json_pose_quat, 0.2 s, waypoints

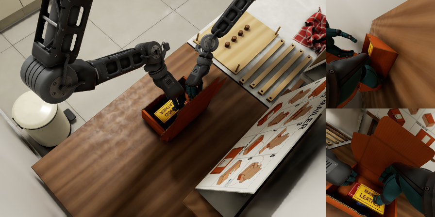R 205 -100 124, 5 6 -100, 98 21 6, 47, tips 15 15 124, 21 77 126, 4 77 126, -13 77 122. L 205 34 20, 57 4 -82, -10 99 -2, 4, tips 13 -44 122, 21 -63 124, 4 -62 124, -12 -62 121. Base. Camera 580 -443 1079, -34 27 -90, 53 84 5
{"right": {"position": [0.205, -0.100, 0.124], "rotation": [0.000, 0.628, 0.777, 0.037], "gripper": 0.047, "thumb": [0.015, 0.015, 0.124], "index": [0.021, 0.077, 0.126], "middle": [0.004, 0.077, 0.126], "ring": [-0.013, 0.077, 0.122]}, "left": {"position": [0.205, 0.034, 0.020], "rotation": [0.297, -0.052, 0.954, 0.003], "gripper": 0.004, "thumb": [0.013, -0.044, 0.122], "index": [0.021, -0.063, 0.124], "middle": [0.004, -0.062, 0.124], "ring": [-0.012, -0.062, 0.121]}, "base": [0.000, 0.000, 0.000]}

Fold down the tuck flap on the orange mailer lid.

{"right": {"position": [0.205, -0.106, 0.169], "rotation": [0.005, 0.621, 0.776, 0.111], "gripper": 0.038, "thumb": [0.016, 0.028, 0.122], "index": [0.021, 0.071, 0.125], "middle": [0.004, 0.074, 0.125], "ring": [-0.013, 0.075, 0.121]}, "left": {"position": [0.205, 0.035, 0.016], "rotation": [0.299, -0.051, 0.953, 0.005], "gripper": 0.000, "thumb": [0.016, -0.070, 0.108], "index": [0.021, -0.050, 0.120], "middle": [0.005, -0.056, 0.121], "ring": [-0.012, -0.058, 0.120]}}
